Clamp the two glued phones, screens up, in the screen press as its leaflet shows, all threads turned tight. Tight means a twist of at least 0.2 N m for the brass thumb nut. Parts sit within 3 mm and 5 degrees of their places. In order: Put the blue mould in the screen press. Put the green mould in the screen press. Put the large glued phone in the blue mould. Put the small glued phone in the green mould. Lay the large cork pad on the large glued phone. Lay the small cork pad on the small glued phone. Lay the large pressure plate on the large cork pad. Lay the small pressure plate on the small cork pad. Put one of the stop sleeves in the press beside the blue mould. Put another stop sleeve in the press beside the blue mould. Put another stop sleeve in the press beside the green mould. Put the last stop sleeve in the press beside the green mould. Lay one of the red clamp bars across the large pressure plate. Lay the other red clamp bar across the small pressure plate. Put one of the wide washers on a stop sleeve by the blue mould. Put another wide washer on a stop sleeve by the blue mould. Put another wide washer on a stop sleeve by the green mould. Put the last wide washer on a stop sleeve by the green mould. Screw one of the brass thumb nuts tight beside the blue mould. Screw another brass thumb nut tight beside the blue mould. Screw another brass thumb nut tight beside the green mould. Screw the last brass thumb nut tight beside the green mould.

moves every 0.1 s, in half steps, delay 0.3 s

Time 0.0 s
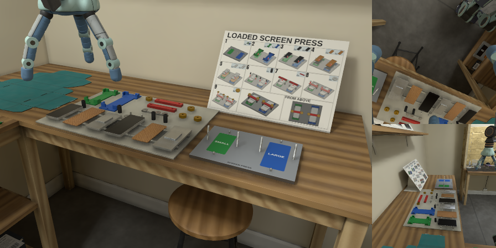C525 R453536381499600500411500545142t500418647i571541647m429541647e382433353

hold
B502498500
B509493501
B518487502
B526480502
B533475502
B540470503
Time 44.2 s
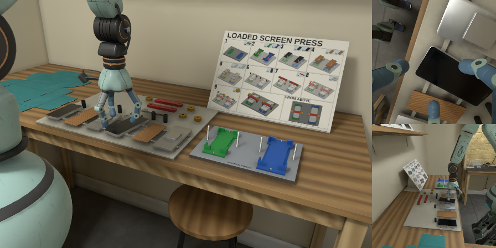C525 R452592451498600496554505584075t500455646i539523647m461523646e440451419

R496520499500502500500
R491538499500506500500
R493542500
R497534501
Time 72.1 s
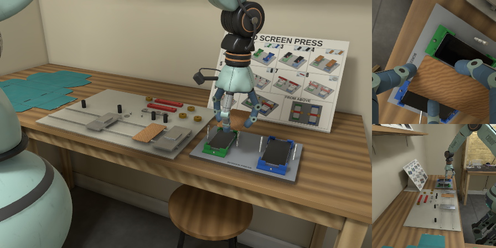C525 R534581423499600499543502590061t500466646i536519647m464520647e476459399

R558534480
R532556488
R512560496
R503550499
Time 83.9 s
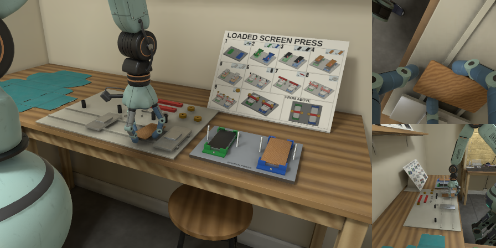C525 R471598442500600500542500591054t500469646i533516646m467516646e452454417

R500500500
hold
hold
hold
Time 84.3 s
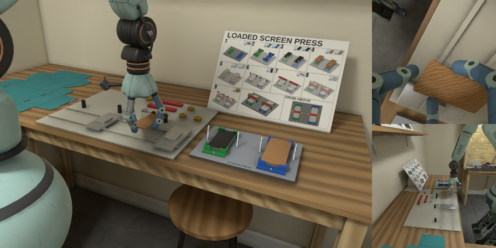C525 R471591441500600500542500591054t500469646i533516646m467516646e449450413

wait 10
R529484493
R560470488
R584460485
R595460483
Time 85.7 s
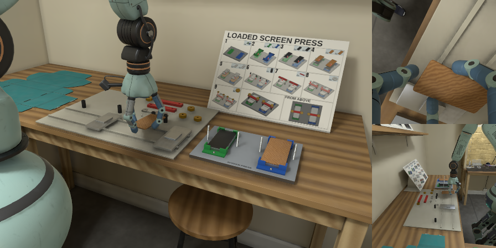C525 R471591441500600500542501591054t500469646i533516646m468516646e449450413

R604468480
R607480479498500499500
R610490479
R609498480497498501500
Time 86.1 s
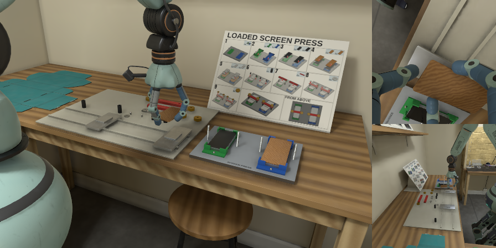C525 R490583438499600500542500591054t500469646i533516646m468516646e453448407

R603502481
R589510484
R562532487
R533556494
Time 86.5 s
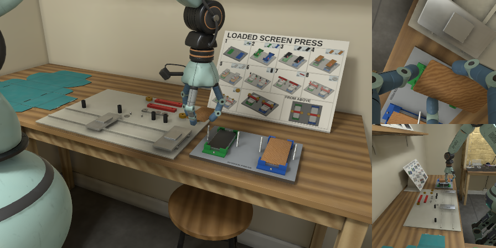C525 R513581433498600499541502591054t500469646i533516646m467516646e464452404

R513560499
R503552499
R500530500
hold
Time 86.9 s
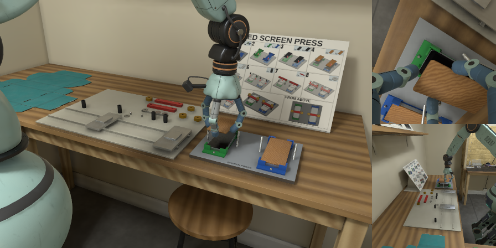C525 R525589431498600499541502591054t500469646i533516646m467516646e474461405

hold
hold
hold
hold
hold
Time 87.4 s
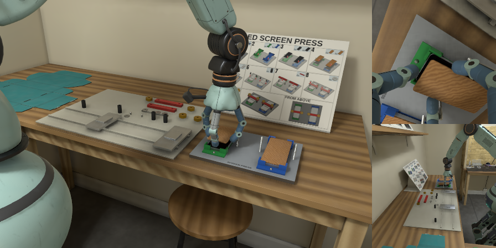C525 R525595431499600499541502591054t500469646i533516646m468516646e477465406

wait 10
R498504499
R498508499498500499500
R498512499
R500514500
R500514500
R500512500
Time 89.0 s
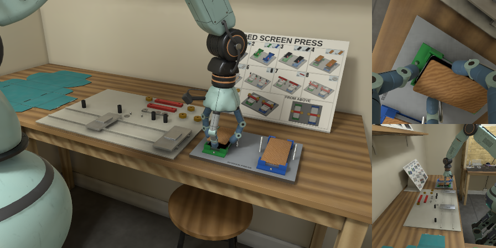C525 R525596431499600498541502591054t500469646i533516646m468516646e477465407

R500508500
hold
hold
hold
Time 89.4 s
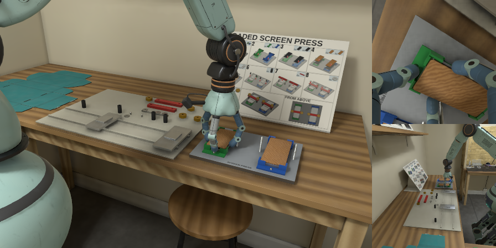C525 R525599431499600498541502591054t500469646i533516646m468516646e478467407

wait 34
Rt500499500i494500499m505500499
Rt500494501i498502500m501502500
Rt500491501i502504500m497504500
Rt500491501i502505500m497505500
Ri502505500m497504500
hold
Ri501501500
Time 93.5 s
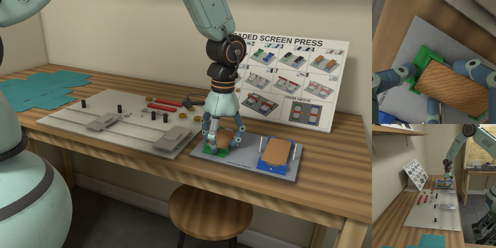C525 R525599431499600498541502591061t500463647i535518646m466518647e478467407

hold
R500482500i500499500
R500458500t500498500i502501500m498502500
R499436502t500496500i503501500m496503500
R497428501m497502500
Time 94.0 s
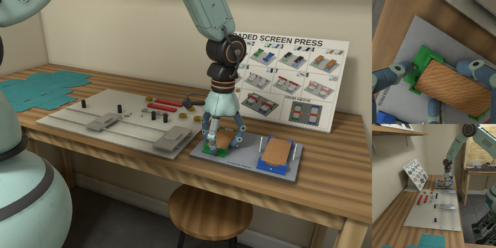C525 R525599431500600498541502591067t500459647i536521646m464520647e478467407

R483436500
R463456501499500502500
R437476503
R417492503499502502500
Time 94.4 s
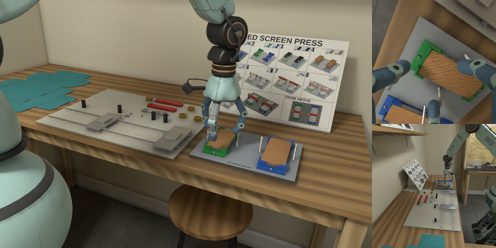C525 R524587431500600498541502591073t500456647i538522646m461523647e473460404

R407504504
R406512505496500502500
R414524504
R427538503
